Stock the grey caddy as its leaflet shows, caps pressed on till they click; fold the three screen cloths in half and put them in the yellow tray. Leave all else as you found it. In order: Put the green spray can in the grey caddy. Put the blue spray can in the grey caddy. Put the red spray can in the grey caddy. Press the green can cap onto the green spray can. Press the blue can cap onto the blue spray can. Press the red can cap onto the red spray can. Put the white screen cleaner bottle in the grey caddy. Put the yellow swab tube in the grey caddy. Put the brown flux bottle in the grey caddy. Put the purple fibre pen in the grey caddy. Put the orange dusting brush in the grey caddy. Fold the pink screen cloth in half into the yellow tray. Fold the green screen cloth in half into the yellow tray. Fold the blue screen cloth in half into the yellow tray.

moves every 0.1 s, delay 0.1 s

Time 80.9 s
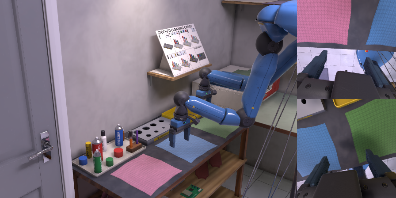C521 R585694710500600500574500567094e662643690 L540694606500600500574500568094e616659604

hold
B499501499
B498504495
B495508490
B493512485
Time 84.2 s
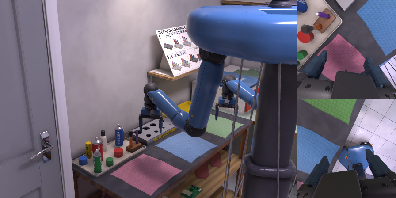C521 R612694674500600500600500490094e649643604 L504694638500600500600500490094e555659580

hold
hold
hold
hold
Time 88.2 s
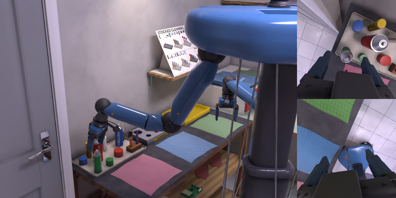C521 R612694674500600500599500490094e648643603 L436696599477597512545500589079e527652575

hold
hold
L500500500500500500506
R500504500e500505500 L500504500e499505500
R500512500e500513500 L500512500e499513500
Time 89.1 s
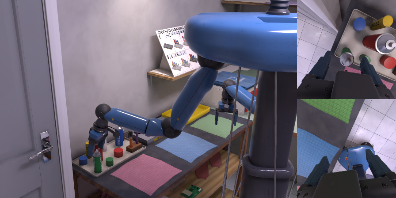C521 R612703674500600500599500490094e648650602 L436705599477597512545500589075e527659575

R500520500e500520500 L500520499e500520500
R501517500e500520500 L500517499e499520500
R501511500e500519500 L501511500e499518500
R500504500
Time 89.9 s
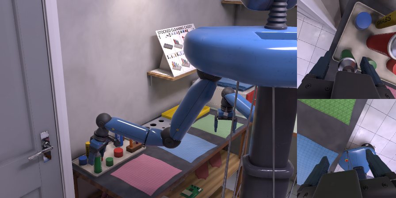C521 R612713674500600500599500490094e648662603 L436715599477597512545500589075e527670575

L500504501500500500492
L500507501500501499485
L500508502
L500507502
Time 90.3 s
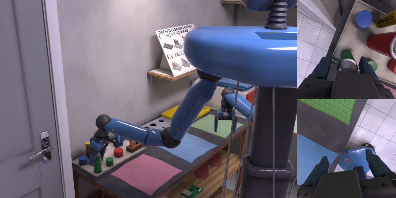C521 R612713674500600500599500490094e648662603 L436717599478597512546500589061e527670575

L500505501
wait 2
L500499500500500500460
L500500500500500500460
L500500500500500500460
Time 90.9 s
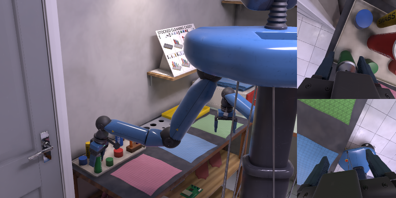C521 R612713674500600500599500490094e648662603 L436719600478597512546500589060e526670575

hold
hold
L501499499500500500460
L500499499500500500490
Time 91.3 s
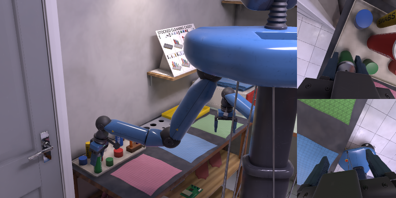C521 R612713674500600500599500490094e648662603 L436719600478597512546500589041e526670575

L500499500500500500490
L500499500500500500490
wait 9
L501494500
L501488500
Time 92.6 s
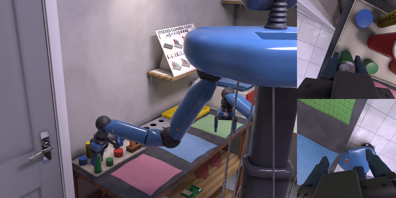C521 R612713674500600500599500490094e648662603 L436719600478597512546500589040e526670575

L502479500
L504473502500500501500
L516475509
L529481516500501500500
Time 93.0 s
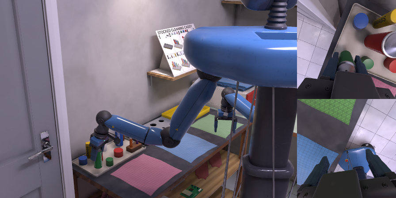C521 R612713674500600500599500490094e648662603 L437710600477597512546500589040e526670575

L535488520500503500500
L538495522500503500500
L539498523500503499500
L538498523500503499500
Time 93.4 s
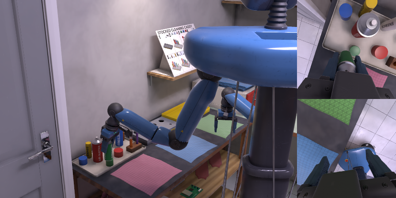C521 R612713674500600500599500490094e648662603 L451705608477596512548501587040e536674576

L537498524501503500500
L537498525501503500500
L535498527500504499500
L534499529500504499500
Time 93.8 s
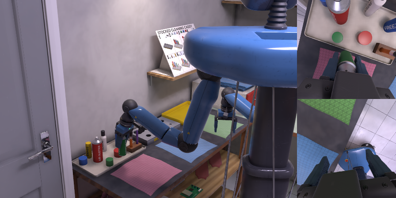C521 R612713674500600500599500490094e648662603 L468704619477596514552500585040e547677576

L533499530500504500500
L532499531500505500500
L530499533501505499500
L529500534501505499500
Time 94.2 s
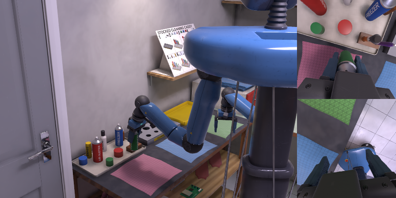C521 R612713674500600500599500490094e648662603 L482704632478597514558501582040e552677577

L528500535500506500500
L527499535500506500500
L525499536501505500500
L523499538501505499500
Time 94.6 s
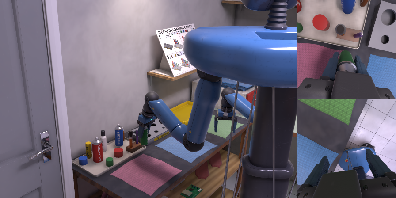C521 R612713674500600500599500490094e648662603 L495704647480597516564501577040e553677580

L519500540500505499500
L515500542500505500500
L512500543500505500500
L508499543501505500500
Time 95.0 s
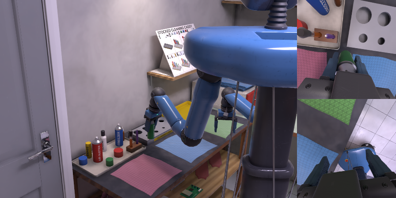C521 R612713674500600500599500490094e648662603 L504704665481597517570501572040e551675589

L505499544501505500500
L503500544500504500500
L501500544500504499500
L500500544501504500500
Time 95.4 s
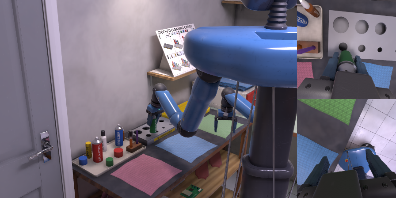C521 R612713674500600500599500490094e648662603 L507704684483597518575501567040e548669603

L501499544501504500500
L501499544500504500500
L501499544500504500500
L500500543501504500500
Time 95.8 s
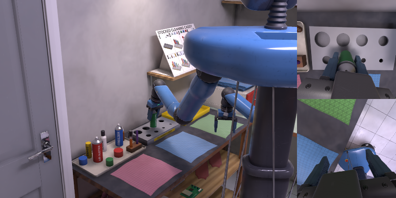C521 R612713674500600500599500490094e648662603 L507705704484597519578500562040e544660619

L500501537501504500500
L500502529
L500505517
L499506506500501500500
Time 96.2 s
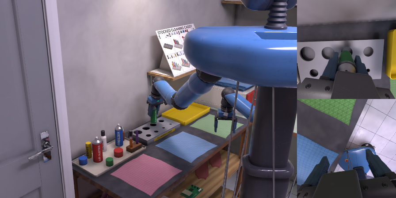C521 R612713674500600500599500490094e648662603 L508706721485597520581500558040e542646633

L499504500
hold
L499500499
hold
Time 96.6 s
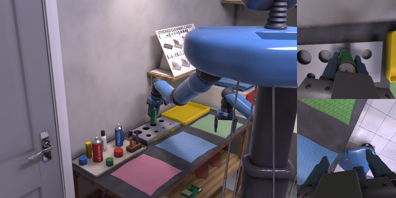C521 R612713674500600500599500490094e648662603 L508708722486597520582500557040e541643635

hold
L500500499
hold
L500502498
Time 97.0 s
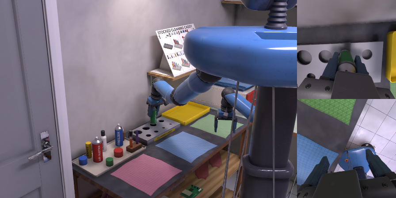C521 R612713674500600500599500490094e648662603 L508708722486597520582500557040e541643635

L500503497
L500505497
L500506499
L500508500
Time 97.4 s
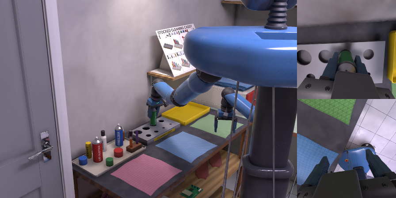C521 R612713674500600500599500490094e648662603 L508710721486597520582500557040e541644634

L500507500
L500507499
L500507499
L500507500
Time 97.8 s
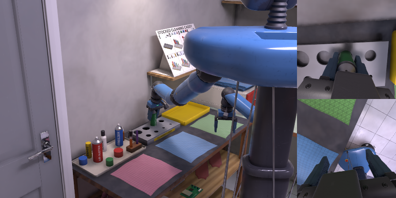C521 R612713674500600500599500490094e648662603 L507714721486597520582500557040e541643635

L500506500
L500506500
L500506500
L500504500
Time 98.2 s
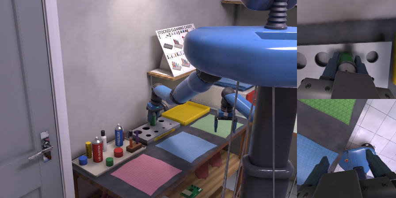C521 R612713674500600500599500490094e648662603 L507717721486597520582500557040e541642636

hold
L500500500501500500500
hold
hold
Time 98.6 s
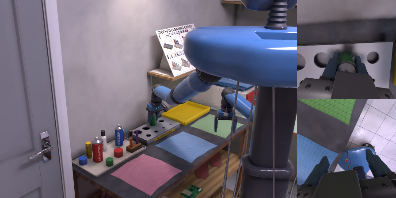C521 R612713674500600500599500490094e648662603 L507718721486597521582500557040e541642636

L500500500500500500522
hold
hold
hold
hold
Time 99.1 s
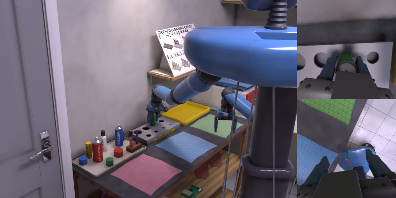C521 R612713674500600500599500490094e648662603 L507718721486597521582500557054e541642636

hold
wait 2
L501495499
L501488499
L501479499
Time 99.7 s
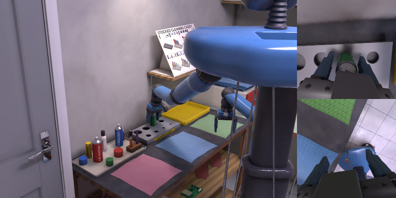C521 R612713674500600500599500490094e648662603 L507718721486597521582500557062e541642635

L501471498
L501464498
L500460496
L492462489
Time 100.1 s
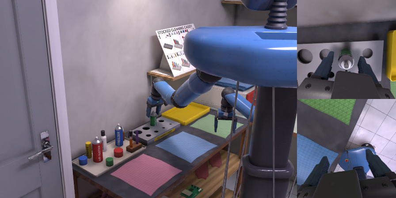C521 R612713674500600500599500490094e648662603 L508706721485597521582500557062e542646633

L484469481499501500500
L477482474499502500500
L471492470500502500500
L469499468500502500500
